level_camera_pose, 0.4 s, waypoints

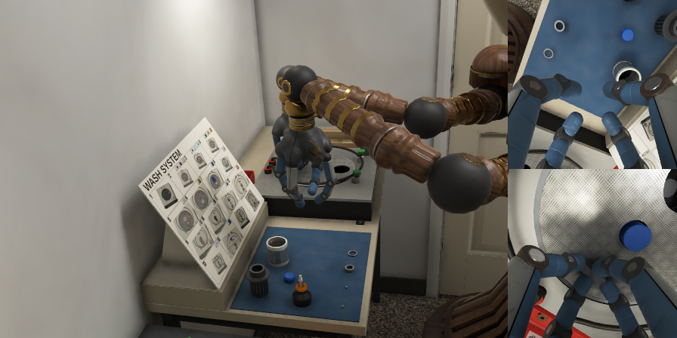R 63 731 1558, 0 100 0, -26 0 -97, 33, tips 0 -26 178, 13 0 178, 1 26 177, -11 0 179. L 68 630 1163, 0 100 0, -51 0 -86, 45, tips 0 32 178, 32 0 179, 0 -32 179, -32 0 179. Camera 1679, -4 43 90, 100 10 0
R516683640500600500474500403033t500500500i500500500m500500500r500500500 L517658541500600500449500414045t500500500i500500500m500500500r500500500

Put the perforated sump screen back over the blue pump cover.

R516683640500600500474500403035t500498500i501500500m500501500r499500500 L517658541500600500449500414044
